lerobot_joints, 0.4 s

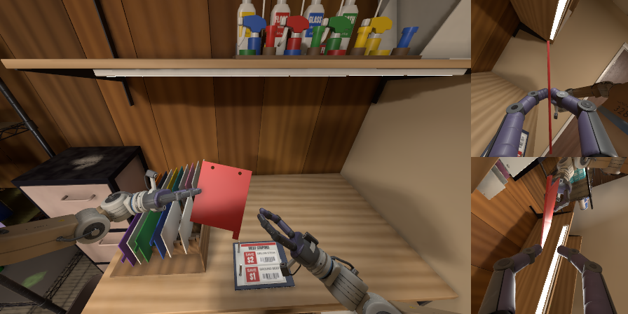R joints 27 48 -83 114 40 23 -16, 370 -85 1152, 52 75 41, -81 29 50, 24, tips 0 -20 146, 0 20 147. L joints 69 45 -104 84 34 51 -148, 438 96 1179, 4 -98 19, -80 8 59, 0, tips 0 7 145, 0 -7 146. Torso joints 611. Base. Head -2 32. Camera 106 -2 1502, 85 -3 -53, -3 -100 0
{"right_j1.pos": 27.2, "right_j2.pos": 47.7, "right_j3.pos": -83.3, "right_j4.pos": 113.9, "right_j5.pos": 40.5, "right_j6.pos": 23.0, "right_j7.pos": -15.7, "right_grip.pos": 19, "right_thumb_x.pos": 0.0, "right_thumb_y.pos": -20.3, "right_thumb_z.pos": 146.4, "right_index_x.pos": 0.0, "right_index_y.pos": 20.0, "right_index_z.pos": 146.8, "left_j1.pos": 69.4, "left_j2.pos": 45.0, "left_j3.pos": -104.3, "left_j4.pos": 84.0, "left_j5.pos": 33.6, "left_j6.pos": 50.8, "left_j7.pos": -148.4, "left_grip.pos": 0, "left_thumb_x.pos": 0.0, "left_thumb_y.pos": 6.9, "left_thumb_z.pos": 144.8, "left_index_x.pos": 0.0, "left_index_y.pos": -6.7, "left_index_z.pos": 145.8, "t1.pos": 611.1, "forward.pos": 0.0, "left.pos": 0.0, "turn_left.pos": 0.0, "pan.pos": -1.9, "tilt.pos": 32.0}

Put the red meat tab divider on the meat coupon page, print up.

{"right_j1.pos": 27.2, "right_j2.pos": 47.8, "right_j3.pos": -83.4, "right_j4.pos": 114.0, "right_j5.pos": 40.4, "right_j6.pos": 23.1, "right_j7.pos": -15.8, "right_grip.pos": 19, "right_thumb_x.pos": 0.0, "right_thumb_y.pos": -20.3, "right_thumb_z.pos": 146.4, "right_index_x.pos": 0.0, "right_index_y.pos": 20.2, "right_index_z.pos": 146.9, "left_j1.pos": 54.1, "left_j2.pos": 28.1, "left_j3.pos": -84.9, "left_j4.pos": 57.6, "left_j5.pos": 40.7, "left_j6.pos": 75.5, "left_j7.pos": -140.3, "left_grip.pos": 0, "left_thumb_x.pos": 0.0, "left_thumb_y.pos": -19.2, "left_thumb_z.pos": 128.2, "left_index_x.pos": 0.0, "left_index_y.pos": 31.0, "left_index_z.pos": 117.9, "t1.pos": 611.2, "forward.pos": 0.1, "left.pos": 0.1, "turn_left.pos": 0.0, "pan.pos": -1.8, "tilt.pos": 32.1}
